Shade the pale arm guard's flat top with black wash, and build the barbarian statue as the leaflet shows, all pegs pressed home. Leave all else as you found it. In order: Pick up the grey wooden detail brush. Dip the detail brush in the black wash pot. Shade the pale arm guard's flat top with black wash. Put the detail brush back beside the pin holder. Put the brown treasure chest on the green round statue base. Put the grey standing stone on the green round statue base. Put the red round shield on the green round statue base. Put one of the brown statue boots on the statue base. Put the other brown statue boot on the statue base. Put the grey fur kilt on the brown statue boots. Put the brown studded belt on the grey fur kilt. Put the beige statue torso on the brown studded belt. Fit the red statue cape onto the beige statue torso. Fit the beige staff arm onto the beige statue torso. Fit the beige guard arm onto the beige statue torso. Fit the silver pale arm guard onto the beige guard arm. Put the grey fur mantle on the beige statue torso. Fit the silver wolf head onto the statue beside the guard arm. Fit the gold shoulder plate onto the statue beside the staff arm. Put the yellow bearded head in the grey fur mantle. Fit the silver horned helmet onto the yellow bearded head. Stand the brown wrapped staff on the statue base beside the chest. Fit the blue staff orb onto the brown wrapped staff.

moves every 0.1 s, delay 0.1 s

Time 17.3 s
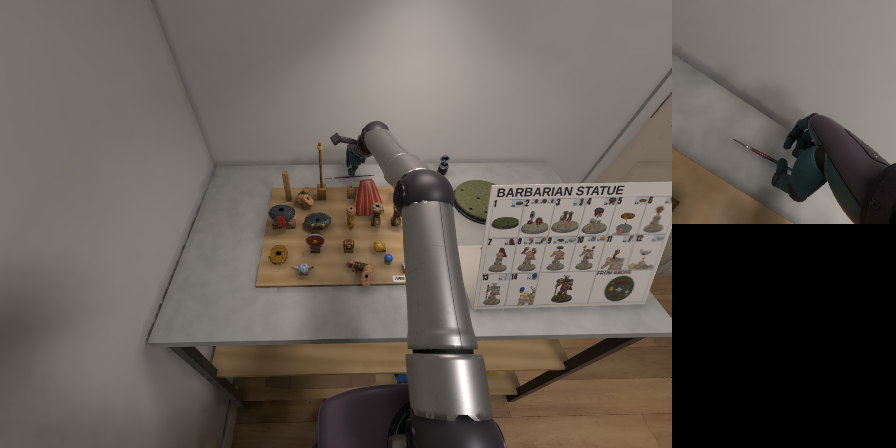C549 R512664453483599498490500599007t518531606i518563608m506543575r490540566l478539559e538591342

R501505499
R500505499
R500505499
R500506499
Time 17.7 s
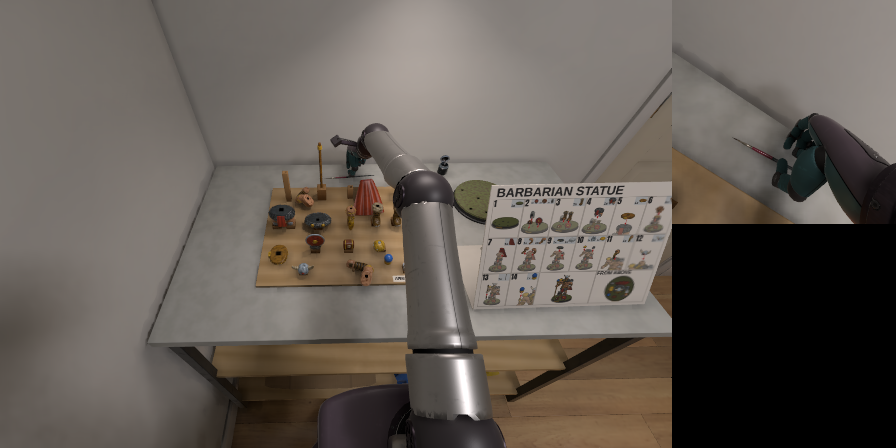C549 R512666453483599498490500599007t518531606i518563608m506543575r490540566l478539559e538592342

R501506499
R501506498
R501506498501501501500
R501506498
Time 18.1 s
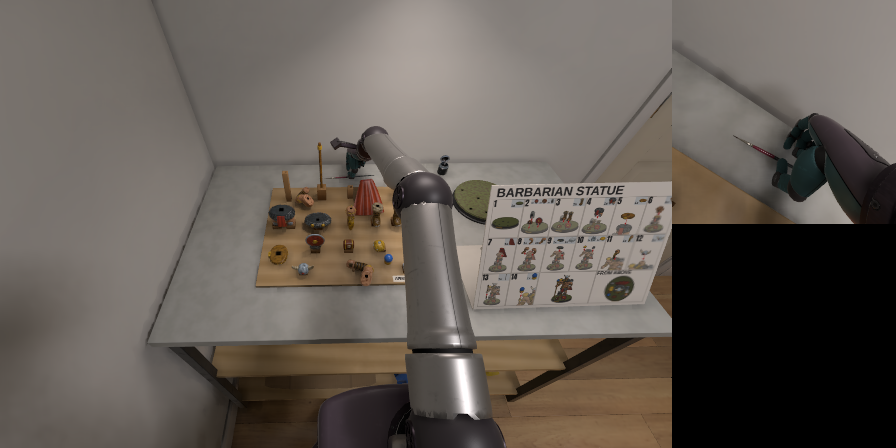C549 R512669453483598498490500599007t518531606i518563608m506543575r490540566l478539559e538593342

R501505499
R501505499500500500500
R501506499
R501506499
